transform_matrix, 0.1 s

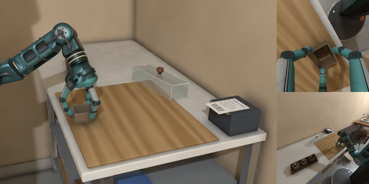R 202 -277 44, -1 0 -100, 32 95 0, 65, tips 0 -43 153, 33 19 152, -37 21 153. Camera -629 -808 541, 85 35 -40, 39 -92 2
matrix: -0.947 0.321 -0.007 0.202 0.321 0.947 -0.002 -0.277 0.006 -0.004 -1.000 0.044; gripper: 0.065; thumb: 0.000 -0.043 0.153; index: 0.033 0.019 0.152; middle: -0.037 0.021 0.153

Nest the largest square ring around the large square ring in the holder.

matrix: -0.947 0.320 -0.007 0.202 0.320 0.947 -0.003 -0.277 0.006 -0.005 -1.000 0.068; gripper: 0.051; thumb: 0.000 -0.035 0.151; index: 0.028 0.016 0.151; middle: -0.028 0.015 0.150
